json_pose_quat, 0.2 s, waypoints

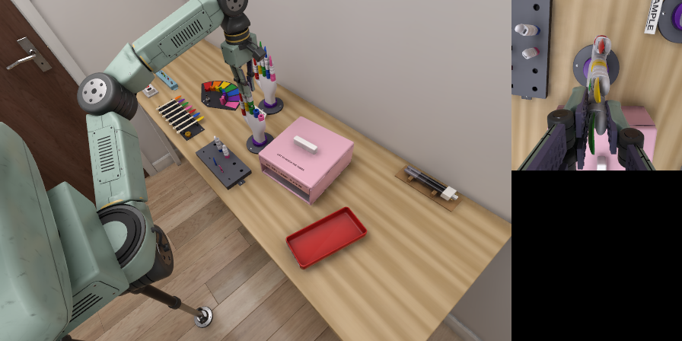R 703 255 1019, 0 0 -100, 99 14 0, 15. Base. Camera 360 -337 1495, 28 55 -79, 78 -61 -15
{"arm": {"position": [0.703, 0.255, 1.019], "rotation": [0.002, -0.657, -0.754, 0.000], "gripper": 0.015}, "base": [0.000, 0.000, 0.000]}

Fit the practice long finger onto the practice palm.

{"arm": {"position": [0.703, 0.255, 1.013], "rotation": [0.001, -0.657, -0.753, 0.000], "gripper": 0.000}}
